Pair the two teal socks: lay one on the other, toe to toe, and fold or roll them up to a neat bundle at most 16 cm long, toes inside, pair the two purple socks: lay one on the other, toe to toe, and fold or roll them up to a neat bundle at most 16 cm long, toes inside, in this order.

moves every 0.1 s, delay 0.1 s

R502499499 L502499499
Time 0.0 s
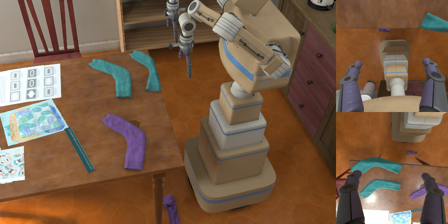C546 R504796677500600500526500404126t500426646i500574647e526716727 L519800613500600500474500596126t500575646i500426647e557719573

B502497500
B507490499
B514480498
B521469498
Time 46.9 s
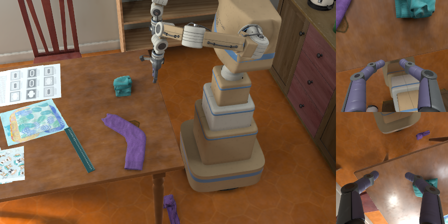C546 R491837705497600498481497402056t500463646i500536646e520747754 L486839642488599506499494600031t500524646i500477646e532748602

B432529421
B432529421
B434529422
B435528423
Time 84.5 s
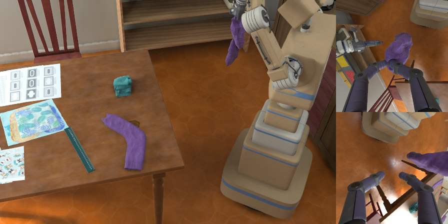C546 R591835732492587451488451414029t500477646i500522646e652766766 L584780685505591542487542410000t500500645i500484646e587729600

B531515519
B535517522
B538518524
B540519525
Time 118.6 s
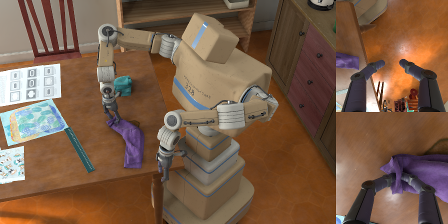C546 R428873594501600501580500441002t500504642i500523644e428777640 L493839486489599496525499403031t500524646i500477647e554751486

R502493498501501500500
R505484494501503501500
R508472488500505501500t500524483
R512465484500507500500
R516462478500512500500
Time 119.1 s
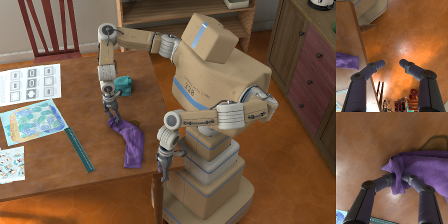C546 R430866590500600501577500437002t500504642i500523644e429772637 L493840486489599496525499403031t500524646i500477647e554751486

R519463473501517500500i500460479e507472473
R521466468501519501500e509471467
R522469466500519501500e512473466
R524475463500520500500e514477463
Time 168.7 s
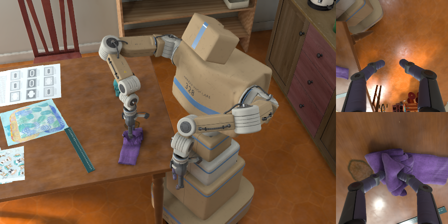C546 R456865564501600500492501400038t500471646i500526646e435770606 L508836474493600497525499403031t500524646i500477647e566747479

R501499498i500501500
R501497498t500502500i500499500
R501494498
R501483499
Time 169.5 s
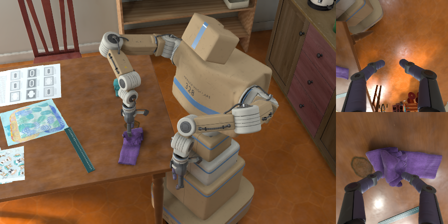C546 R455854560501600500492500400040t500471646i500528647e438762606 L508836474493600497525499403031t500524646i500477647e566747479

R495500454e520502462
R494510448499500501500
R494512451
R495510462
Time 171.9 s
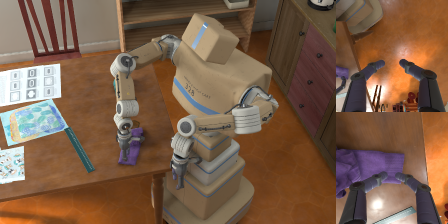C546 R452871532500600500488500401020t500481645i500517645e451777582 L508836474493600497525499403031t500524646i500477647e566747479

R501510502
Ri500502501
hold
hold
Rt500499501i500502501
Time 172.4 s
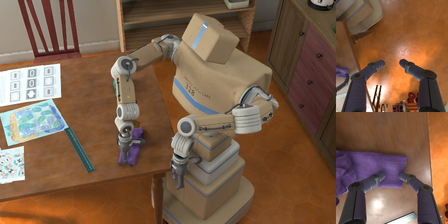C546 R452873532499600500488500401026t500478646i500521646e451779581 L508836474493600497525499403031t500524646i500477647e566747479

Rt500504501i500497501
R501501503
R501501504t500505500i500496500
R501501505t500506500i500495500
R501501505t500505500i500495500
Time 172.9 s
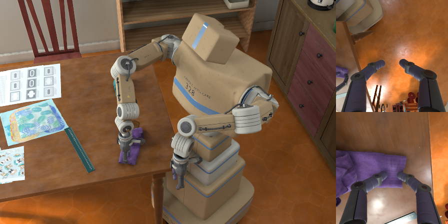C546 R452873533499600500488500401017t500484646i500517646e450778582 L508836474493600497525499403031t500524646i500477647e566747479

R501501505t500505500
R501501505t500505500i500496500
R501501505t500505500i500496500
R501500505t500505500i500496500
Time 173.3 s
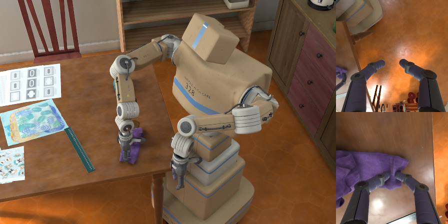C546 R452873535499600500488500401006t500490646i500512646e449778583 L508836474493600497525499403031t500524646i500477647e566747479

R501501505t500505500i500496500
R501501505t500505500i500496500
Rt500503500i500496500
Rt500506497i500491496
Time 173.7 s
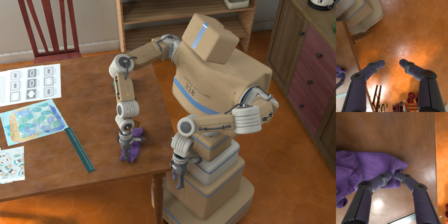C546 R452873536499600500488500401001t500494646i500511647e448778584 L508836474493600497525499403031t500524646i500477647e566747479

Rt500518490i500473486
Rt500528481i500460472
Rt500531479i500456468
hold
R500499502
R501494503
R501486505
R501476508
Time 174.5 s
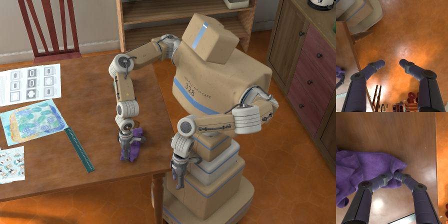C546 R452872536499600500488500401000t500494646i500511646e448776585 L508836474493600497525499403031t500524646i500477647e566747479

R502468512
R503468518
R504471524500500499500
R505477529499500499500
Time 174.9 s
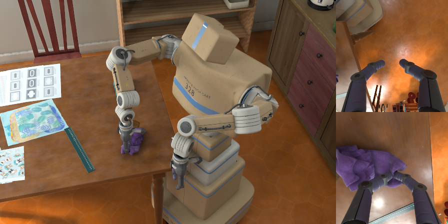C546 R453860541499600500488499401000t500494646i500511646e444768592 L508836474493600497525499403031t500524646i500477647e566747479

R506482532498500499500
R506492533494500500500e482494536
R506501532491500500500
R505509529491500500500
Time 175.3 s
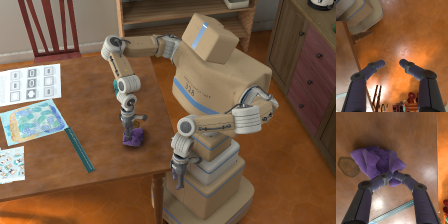C546 R455855554499600493488493401000t500494646i500511646e436766607 L508836474493600497525499403031t500524646i500477647e566747479

R504513523493500500500
R503514515495500500500
R503511509496500500500
R502506505
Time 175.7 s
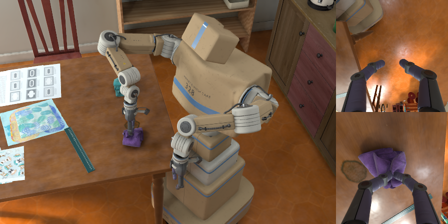C546 R456860562499599483488483402000t500495646i500511646e432771616 L508836474493600497525499403031t500524646i500477647e566747479

hold
hold
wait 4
R502498500
hold
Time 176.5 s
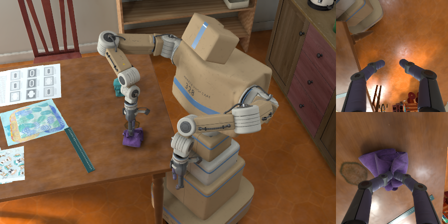C546 R456861563499598482488482402000t500495646i500511646e431771617 L508836474493600497525499403031t500524646i500477647e566747479

R501499500
hold
hold
R502499501501500500500
R502499502503500500500
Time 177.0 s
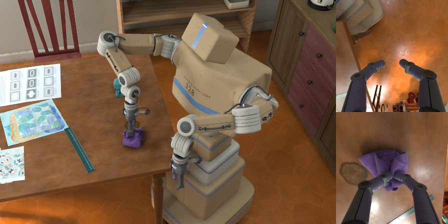C546 R456861562499598482488482402000t500495646i500511646e432771616 L508836474493600497525499403031t500524646i500477647e566747479

R503499504506500500500
R503499506509500500500
R503500505508500500500
R502500503505500500500
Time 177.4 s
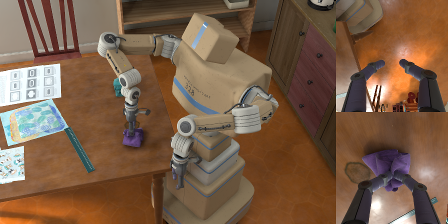C546 R457862564499600491488491401000t500494646i500511646e433770611 L508836474493600497525499403031t500524646i500477647e566747479

hold
R501499501501500500500
R501498501
hold
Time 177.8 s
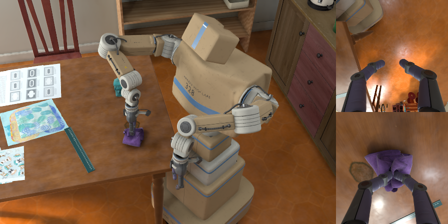C546 R457862565500600495488495401000t500494646i500511646e434770610 L508836474493600497525499403031t500524646i500477647e566747479

Rt500530480i500457469
Rt500519487i500468480
Rt500497497i500494495
R501499501t500480500i500514500
Rt500478501i500519501
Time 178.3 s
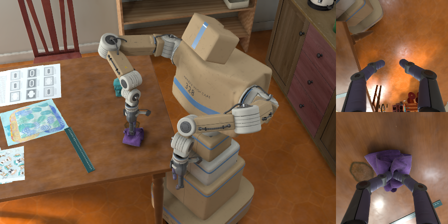C546 R457862565499600495488495401005t500488644i500510644e434770610 L508836474493600497525499403031t500524646i500477647e566747479

Rt500481502i500520503
Rt500493501i500509501
Rt500499500i500502500
Rt500502500
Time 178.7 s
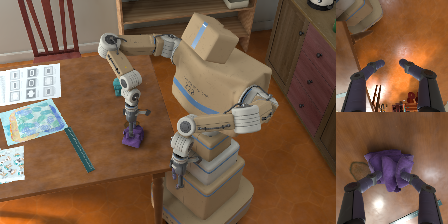C546 R457862565500600495488495401040t500471646i500528647e434770610 L508836474493600497525499403031t500524646i500477647e566747479

Rt500503499i500496499
Rt500501500i500499500
hold
hold
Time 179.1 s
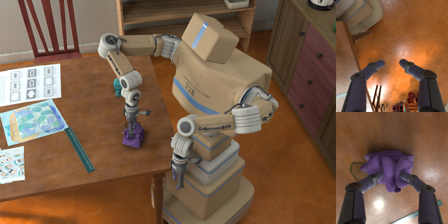C546 R457862565500600495488495401037t500473646i500526646e434770610 L508836474493600497525499403031t500524646i500477647e566747479

R501499502503500500500i500501500
R501498504506500499500
R502498507511500498500
R502499510515500498500e513491476
R502499511517500498500e517488472
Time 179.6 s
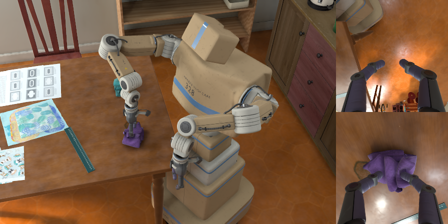C546 R458862567501600506488506401038t500473646i500527646e437768605 L508836474493600497525499403031t500524646i500477647e566747479

R502498511515500499500
R503498515511500499500
R504496521507500499500e502494500
R504489523502500499500e500484511
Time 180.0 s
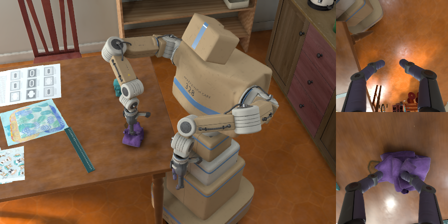C546 R458861573503597525489525404038t500473646i500527646e440765600 L508836474493600497525499403031t500524646i500477647e566747479

R503479521499500500500
R502468519495500500500
R500461520493500499500
R498460528494498496500
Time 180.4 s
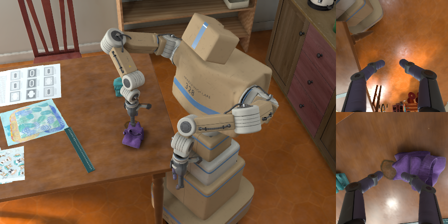C546 R459852581503598521489521403038t500473646i500527646e438756613 L508836474493600497525499403031t500524646i500477647e566747479

R495464537496496494500
R493469543497495493500e499489563
R493473543497495492500e506489561
R496479535498496493500e507493548
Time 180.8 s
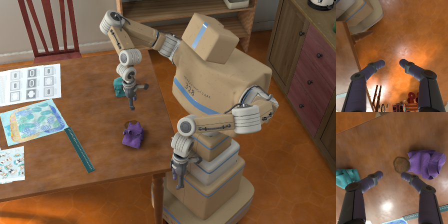C546 R457838596510598514496515401038t500473646i500527646e438750640 L508836474493600497525499403031t500524646i500477647e566748479

R499486522499497496500
R500492511
hold
hold
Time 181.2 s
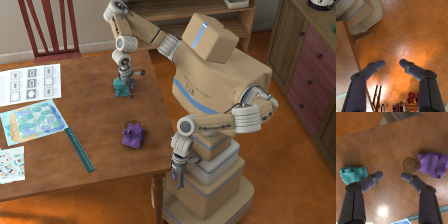C546 R456833604515598512500513401038t500473646i500527646e439750648 L508836474493600497525499403031t500524646i500477647e566748479

hold
hold
hold
R501499499t500501500
R501501494499501501500t500503499i500496499
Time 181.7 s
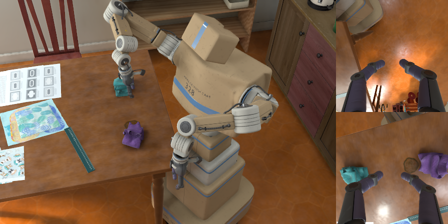C546 R456833604515598513500513401038t500473646i500527646e439750647 L508836474493600497525499403031t500524646i500477647e566747479

R502503486t500510497i500486496
R503507473498502503500t500504499i500495499
R504510462497503505500t500509498i500487497
R504512456496503506500t500495502i500506503
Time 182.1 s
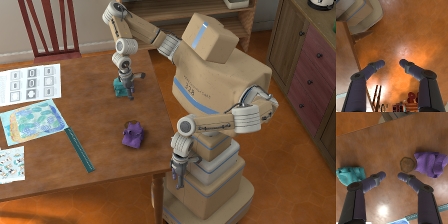C546 R456836596512599511497511401023t500479644i500519644e438749637 L508836475493600497525499403031t500524646i500477647e566747479

R504512455495503505500t500495502
R504513454495504505500e503502458
R504513455495504505500
R504515458495503505500
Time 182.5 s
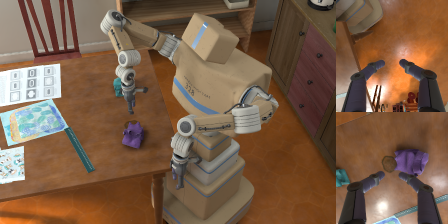C546 R457842577506600506492506401031t500476646i500524647e439750619 L508836474493600497525499403031t500524646i500477647e566747479

R503518462495503505500
R502523472
R501527482
R500527491
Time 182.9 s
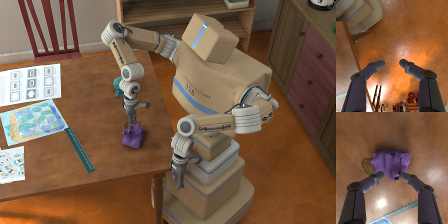C546 R458851563501600501488501401032t500475646i500524647e440756606 L508836474493600497525499403031t500524646i500477647e566747479

R500524496
R500519499e499513491
R501513500e500507494
R501507501
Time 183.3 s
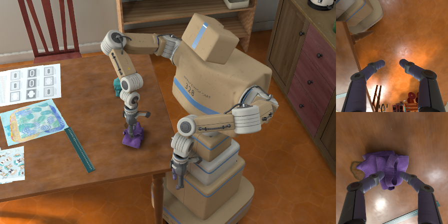C546 R458860561501600501488501401032t500475646i500524647e440761603 L508836474493600497525499403031t500524646i500477647e566747479

hold
hold
hold
hold
hold
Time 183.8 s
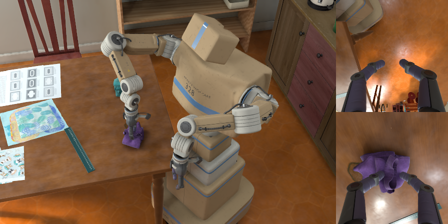C546 R458862561501600500488501401032t500475646i500524647e440762603 L508836474493600497525499403031t500524646i500477647e566747479

R501498502t500505500i500494500
R501498503
R501499504t500505500i500494500
R501499504t500505500i500494500
R501499504t500505500i500494500
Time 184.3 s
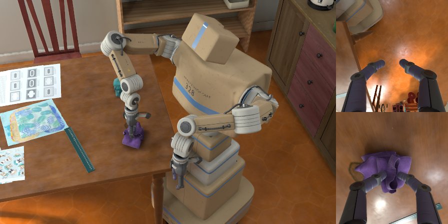C546 R458862562501600500488500401019t500482646i500518647e439762604 L508836474493600497525499403031t500524646i500477647e566747479

R501499504t500505500i500494500
R501499505t500505500i500494500
R501499505t500505500i500494500
R501498505t500505500i500494499
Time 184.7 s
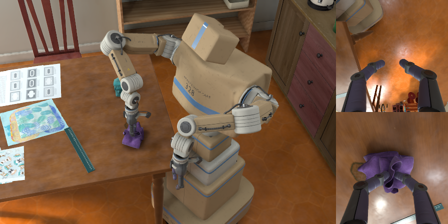C546 R458862563501600500488500401006t500488646i500511647e439762605 L508836474493600497525499403031t500524646i500477647e566747479

R502499504t500505500i500494499
Rt500505500i500494500
R501499502t500506500
Rt500507499i500492499
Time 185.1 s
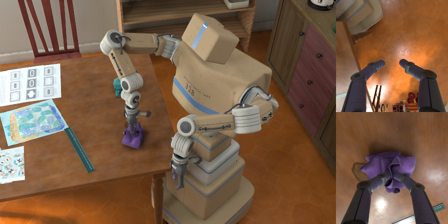C546 R458862564501600500488500401001t500491647i500509649e439762605 L508836474493600497525499403031t500524646i500477647e566747479

Rt500509496i500487494
Rt500522488i500468481
Rt500532479i500455466
Rt500535476i500452461
hold
R501498500
R500492497
R499485492
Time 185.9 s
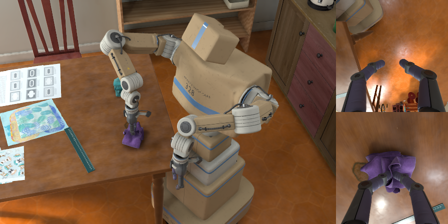C546 R458861564501600500488501401000t500492647i500508648e439761605 L508836474493600497525499403031t500524646i500477647e566747479

R498479483
R496479475500500501500
R494487467499500501500
R493497463
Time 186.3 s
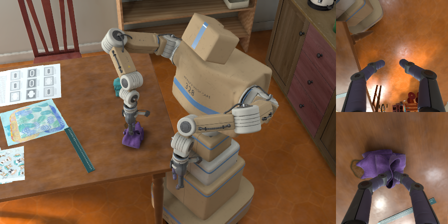C546 R457854556500600500488500401000t500492647i500508648e443758600 L508836474493600497525499403031t500524646i500477647e566747479

R493507463499500501500
R494515465498500501500
R494520470
R495523475498500501500e512520476
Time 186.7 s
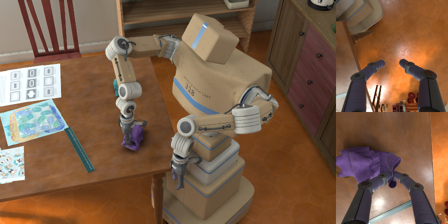C546 R454858541500600499488499401000t500492647i500508648e448764589 L508836474493600497525499403031t500524646i500477647e566747479

R496523482499500501500e512518479
R497523486500500501500
R498520490
R499516494501500500500
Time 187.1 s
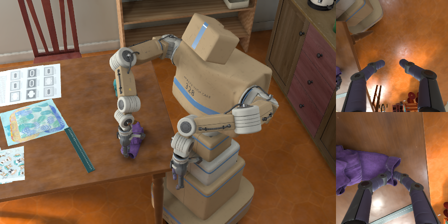C546 R452868533499600499488499401000t500492647i500508648e452771582 L508836474493600497525499403031t500524646i500477647e566747479

R500508498
hold
R500499501
hold
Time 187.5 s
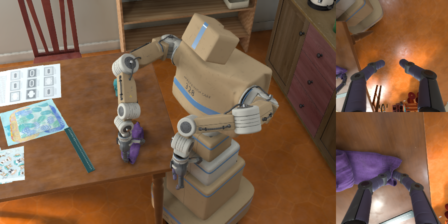C546 R452871531499600500488500401000t500492647i500508648e454774580 L508836474493600497525499403031t500524646i500477647e566747479

hold
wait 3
R500499503
hold
hold
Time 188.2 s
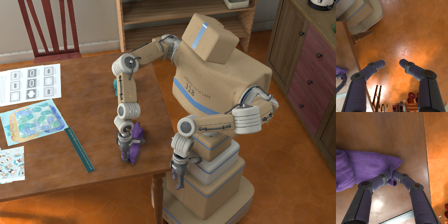C546 R452872532499600500488500401000t500492647i500508648e453774580 L508836474493600497525499403031t500524646i500477647e566747479

hold
Rt500531480i500456467
Rt500512491i500478485
Rt500488498i500508497
Rt500480499i500520499
Rt500478500i500524500
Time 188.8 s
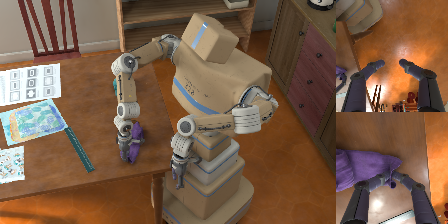C546 R452871532499600500488500401014t500482645i500513645e453774580 L508836474493600497525499403031t500524646i500477647e566747479

Rt500488501i500517501
Rt500497500i500506500
hold
Rt500501500
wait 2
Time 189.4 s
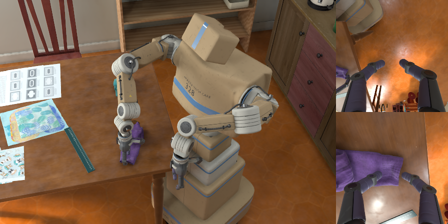C546 R452871532499600500488500401041t500471646i500529646e453774580 L508836474493600497525499403031t500524646i500477647e566747479

hold
R500499498499500499500
R499499493498500497500
R499499487496500496500
R498498483495500495500
R499490484494500497500
